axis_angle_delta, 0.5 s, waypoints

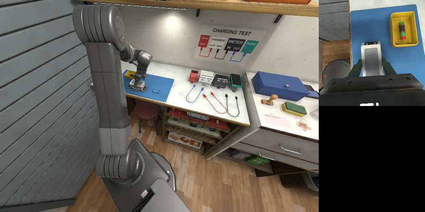R 472 -385 64, 36 19 -91, 46 -89 0, 57. Base. Camera -115 -54 602, 44 -43 -79, -70 -72 0

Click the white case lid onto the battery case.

position: 0.1 0.0 -1.1; gripper: 4.7
base: 0.0 0.0 0.0
